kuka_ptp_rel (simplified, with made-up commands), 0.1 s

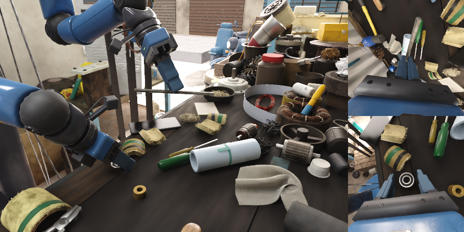R joints -21 7 71 38 -65 103, 450 60 19, 5 62 -79, 100 -7 0, 58. L joints -4 -3 114 1 -76 59, 536 180 184, 57 -6 -82, -66 57 -49, 6. Torso joints 807. Camera 824 -274 362, -49 76 -43, 84 54 -1

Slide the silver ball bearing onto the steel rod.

R: PTP_REL {A1 -0.04, A2 -0.01, A3 0.05, A4 -0.12, A5 -0.05, A6 0.10}
R: GRIP(18.0)
L: GRIP(0.0)
